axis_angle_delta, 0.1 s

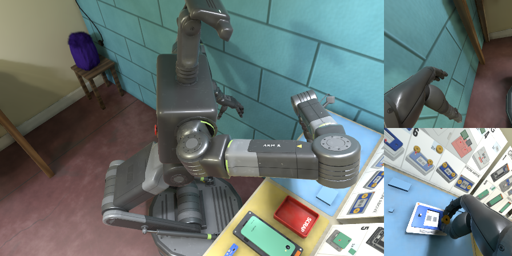R 460 -144 847, 0 0 -100, 42 -91 0, 19, tips 15 28 124, 23 62 126, 6 62 125, -10 43 56, -22 42 51. L 238 325 610, 0 0 -100, -100 0 0, 96, tips 15 12 123, 21 -106 124, 4 -106 125, -13 -107 122, -28 -104 102. Base. Camera 51 -672 1688, -1 66 -75, 99 -8 -9

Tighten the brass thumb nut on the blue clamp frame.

right position: 0.0 0.0 -0.1; rotation: -0.01 0.01 1.00 15.2; gripper: 2.1; thumb: 0.0 -0.1 0.0; index: 0.0 0.2 0.0; middle: 0.0 0.2 0.0; ring: 0.0 0.0 0.0; little: 0.1 -0.1 0.1
left position: 0.0 0.0 0.0
base: 0.0 0.0 0.0
